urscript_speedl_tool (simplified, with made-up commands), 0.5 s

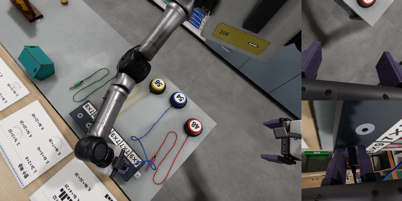R -20 698 50, 51 84 -20, 36 0 93, 23. L 430 484 111, -26 95 16, 30 -8 95, 94. Base. Camera 775, 11 90 42, 99 -13 0

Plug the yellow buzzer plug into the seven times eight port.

right: speedl(in_tool([-0.019, 0.001, -0.047, -0.01, 0.03, -0.02]), a=5)
right: rq_move(180)
left: speedl(in_tool([0.000, 0.000, 0.000, 0.00, 0.00, 0.00]), a=5)
left: rq_move(0)
set_base([0.000, 0.000, 0.000])
